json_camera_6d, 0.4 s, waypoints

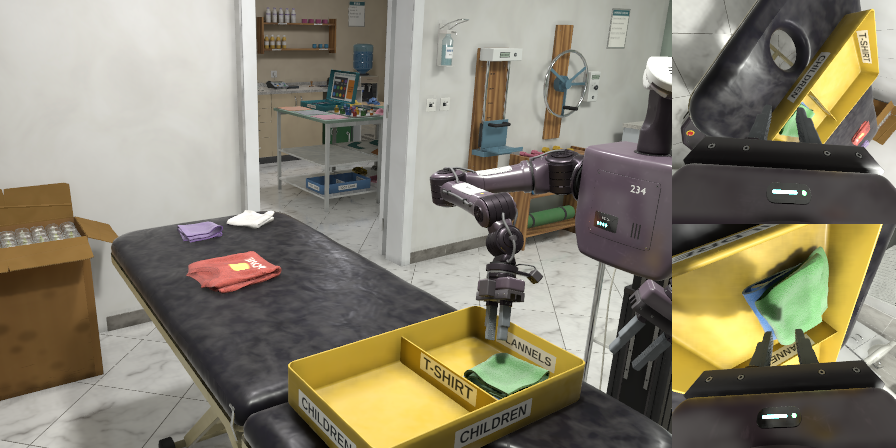R 348 240 1318, -15 96 -22, 38 -15 -91, 32. L 490 218 1017, -50 76 42, -80 -59 11, 35. Base. Camera 1576, 2 -95 -31
{"right": {"position": [0.348, 0.240, 1.318], "rotation": [0.912, 0.218, 0.347, 0.382, -0.146, -0.912], "gripper": 0.032}, "left": {"position": [0.490, 0.218, 1.017], "rotation": [-0.329, 0.282, -0.901, -0.803, -0.586, 0.109], "gripper": 0.035}, "base": [0.000, 0.000, 0.000]}

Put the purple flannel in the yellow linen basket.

{"right": {"position": [0.349, 0.198, 1.318], "rotation": [0.873, 0.234, 0.427, 0.452, -0.064, -0.890], "gripper": 0.035}, "left": {"position": [0.454, 0.205, 1.073], "rotation": [0.104, 0.508, -0.855, -0.887, -0.341, -0.311], "gripper": 0.038}, "base": [0.000, 0.000, 0.000]}
